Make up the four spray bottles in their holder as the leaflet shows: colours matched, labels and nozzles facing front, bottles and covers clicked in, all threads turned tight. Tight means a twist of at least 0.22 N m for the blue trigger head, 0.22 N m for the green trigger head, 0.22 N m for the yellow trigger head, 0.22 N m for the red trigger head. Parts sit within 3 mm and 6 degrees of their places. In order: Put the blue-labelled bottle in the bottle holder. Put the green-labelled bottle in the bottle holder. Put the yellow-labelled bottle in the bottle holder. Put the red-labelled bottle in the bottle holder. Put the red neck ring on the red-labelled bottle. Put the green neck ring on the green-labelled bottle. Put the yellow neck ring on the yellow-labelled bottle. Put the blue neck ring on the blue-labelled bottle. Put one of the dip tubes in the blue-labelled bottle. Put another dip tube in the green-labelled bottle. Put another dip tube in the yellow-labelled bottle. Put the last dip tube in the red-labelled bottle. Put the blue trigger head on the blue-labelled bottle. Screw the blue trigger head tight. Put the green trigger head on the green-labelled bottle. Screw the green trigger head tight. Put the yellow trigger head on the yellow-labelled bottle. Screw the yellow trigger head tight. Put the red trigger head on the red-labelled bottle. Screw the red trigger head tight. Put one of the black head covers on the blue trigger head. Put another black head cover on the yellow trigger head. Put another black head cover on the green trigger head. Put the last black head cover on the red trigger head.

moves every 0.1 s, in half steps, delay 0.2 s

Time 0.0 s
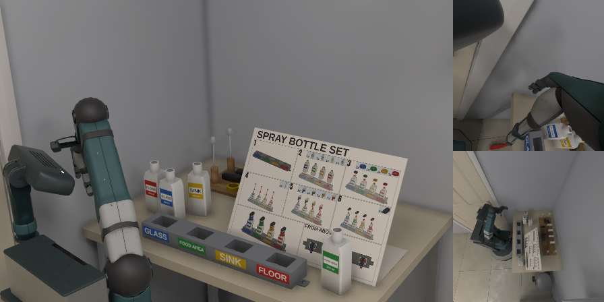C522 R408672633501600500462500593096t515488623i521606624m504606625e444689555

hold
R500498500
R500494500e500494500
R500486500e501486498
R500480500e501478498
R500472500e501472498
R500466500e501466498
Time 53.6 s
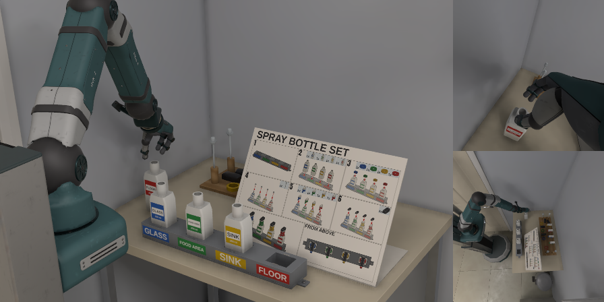C522 R444677692470592525565500576042t515518624i524575625m507575625e432562599

R500530500
R501526499
R501522499501500499500
R500516500
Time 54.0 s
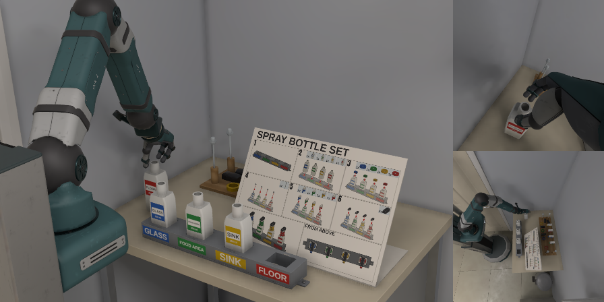C522 R444684691470592525565501576042t515518624i524575625m507575625e432566602

R500510500t500505500i500496501m500495500
R500502500500500500500
R500500500t500505500i500495500m500494500
Rt500504500i500493500m500494500
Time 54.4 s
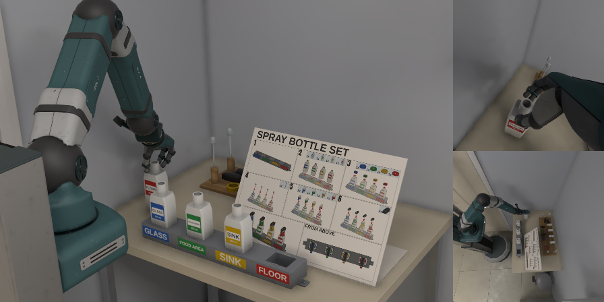C522 R444687691470592525564500577038t515520624i524574626m507573626e433568604

Rt500504500i500493500m500494500
Rt500504500m500494500
Rt500505500i500493500m500494500
Rt500505500i500493500m500494500
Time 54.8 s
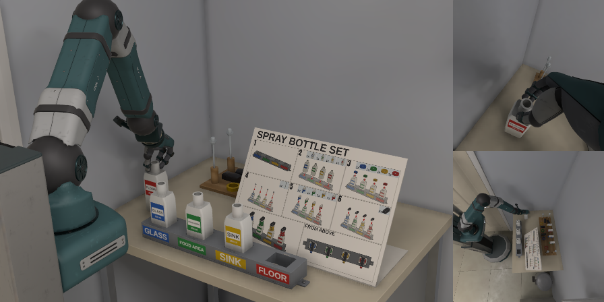C522 R444687691470592525564500577026t515525625i524566626m507566626e433568604

Rt500500499i500493500m500499500
Rt500502499i499498499m500498499
Rt500507498i499498498m499497498
Ri499499499
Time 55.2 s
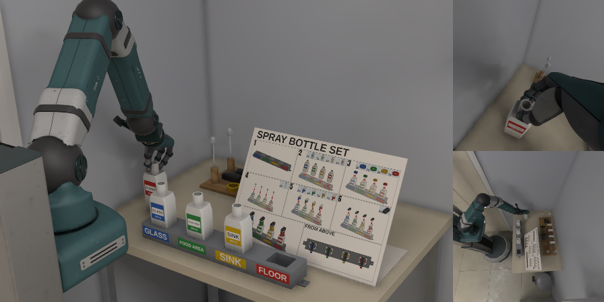C522 R444687691470592525564500577021t515526625i525560626m507563626e433568604

R500500500499498499500
R499500501493484488500t500506499m500497499
R497500503485470478500
R496500504482462472500
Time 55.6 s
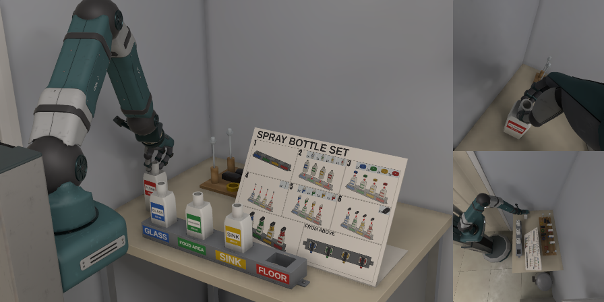C522 R444687691471593524563500578020t515527624i524561626m506563625e433568604

R496498504485460472500
R496498504488460472500
R494500503489458471500
R493500502492458471500
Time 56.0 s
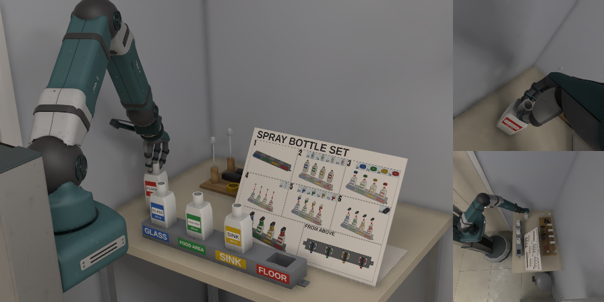C522 R444687692486599507540499592019t515527624i524560626m506563626e432569604

R494500500495458470500
R494500500498458470500
R494500500499458469500
R494500497502460469500
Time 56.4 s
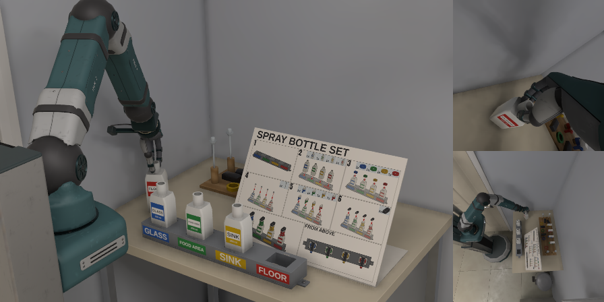C522 R444687692507600500510499600019t515528624i524560626m506563626e431569605

R494500497505460469500
R494502495506460467500
R496502496507464469500
R497502497505478480500
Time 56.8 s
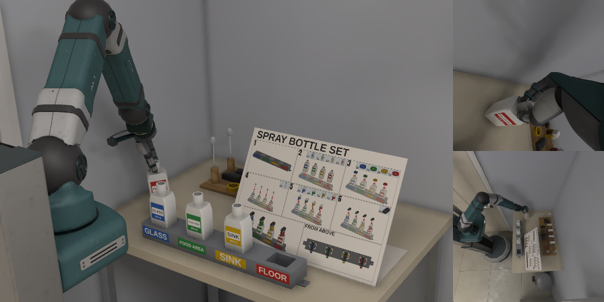C522 R443687692529596507479499598019t515528624i524560626m506563626e429569605

hold
hold
hold
Rt500509498i500496499m500494498
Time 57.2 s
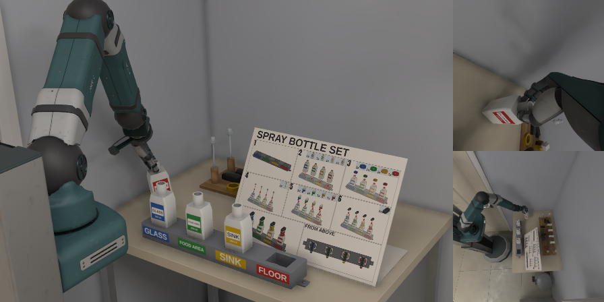C522 R443687692538591514466500594019t515528624i524560626m506563626e428568605

R500496500t501515496i499493498m500491496
R501478499t501520494i498491497m499488495
R505454494i498492497
R523434475500506500500
R545424452500510500500
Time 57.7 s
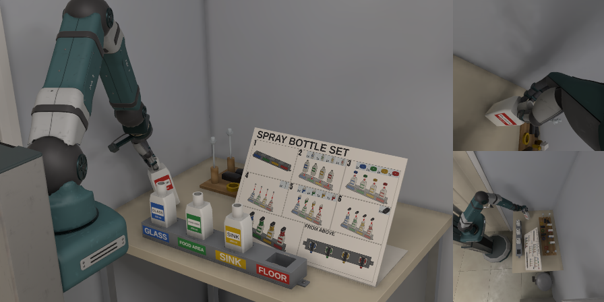C522 R443684691538591514466500594017t515529624i524559625m506563626e428567604

R567428431500514500500
R582434418500520500500t501521493i499492497m500488495
R592442411501524501500
R596448406504526498500
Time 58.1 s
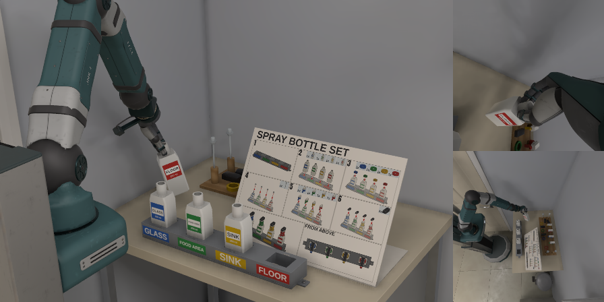C522 R453670680539591511474499597016t515529624i523558625m506562626e430556592

R602454403507528498500
R604458403507530498500
R606462405508532500500
R607466406510534498500
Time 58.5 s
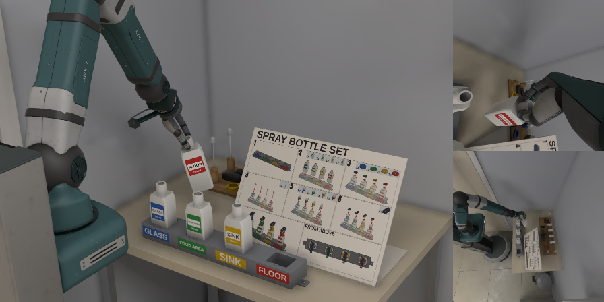C522 R472659661541591508493495600016t515529624i524558625m506562626e433546576

R610470403510534498500
R612472402508536497500
R609480402507536498500
R604488403506536500500
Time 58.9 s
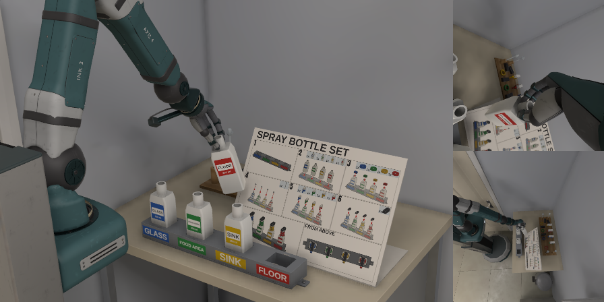C522 R492652641543590504516488598016t515529624i524558625m506562626e434541563

R597498405502536504500
R589508411500534508500
R577522416498530511500
R564534423495528514500
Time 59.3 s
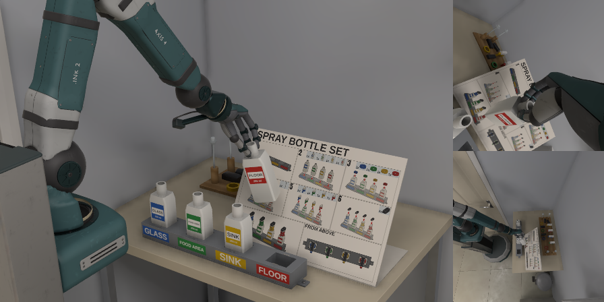C522 R511650622541591497541485590016t515529624i524558625m506562626e437540556

R549546433493522516500
R536550444493518513500
R524552457495514511500
R515550467496510510500
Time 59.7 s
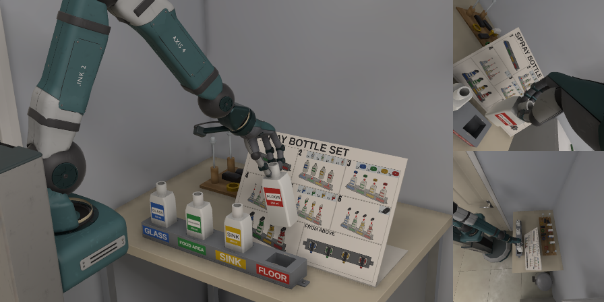C522 R522658608530595487558493581016t515529624i524558625m506562626e444542556

R509544478496506507500
R507536487497504506500
R504528493
R501520496500502500500
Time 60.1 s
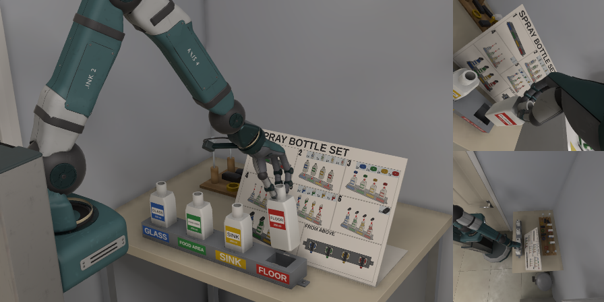C522 R524668602522596483563499578016t515529624i524558625m506562626e451545559

R500512497
R499506499
R500502500
hold
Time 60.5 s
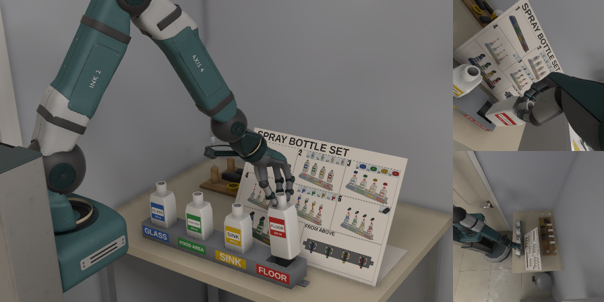C522 R525672601521596483564500577016t515529624i524558625m506562626e455547560

hold
Rt500520494m500487494
hold
hold
hold
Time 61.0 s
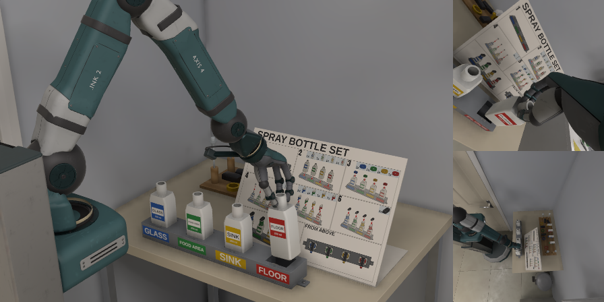C522 R525672601521596483564500577016t515529624i524558625m506562626e455548560

R491506513497494503500
R484512523495490506500
R488514519
R496514507499498501500
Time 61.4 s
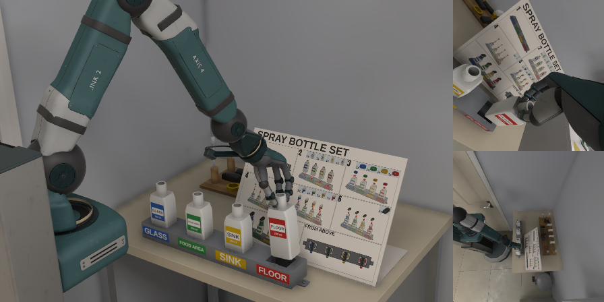C522 R524672602521596482563501578016t514529624i524558625m507562626e455548561

R499512501
R499512501
R499516501
R500518500
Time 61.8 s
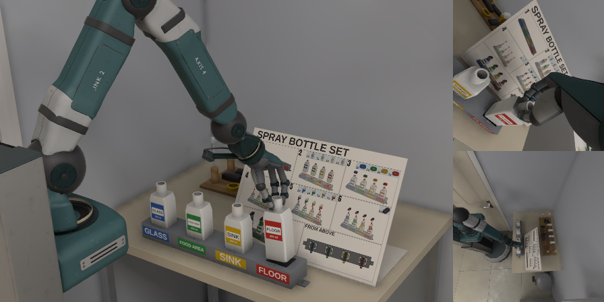C522 R522675604520596481560503580016t514529624i524558625m507562626e457549563

R503520497500502500500
R504524496501504501500t502521493i498493498
R505530491503508503500
R508530488506510503500
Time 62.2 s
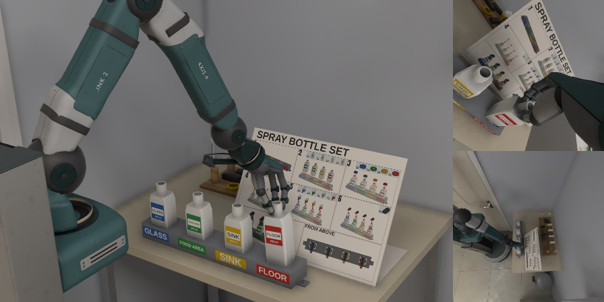C522 R523679604519596481561503579016t514529624i524558625m507562626e459551565

R507530487504510501500
R505526489504508501500
R504520493
R501518496
